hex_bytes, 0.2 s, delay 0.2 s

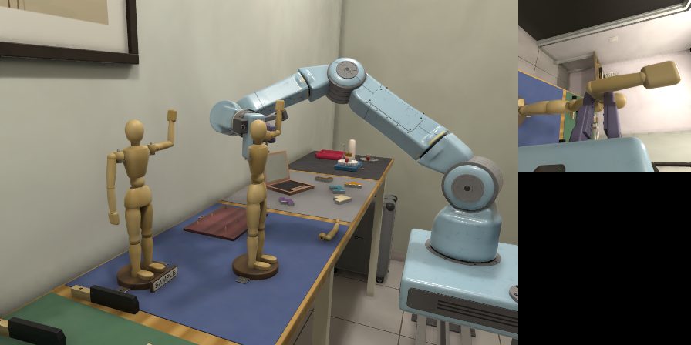R 27 109 832, 53 4 -85, 3 -100 -3, 14. Base. Camera 1223, 0 24 97, 100 -2 0

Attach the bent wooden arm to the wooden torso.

8017F5800800800800FEB800800800
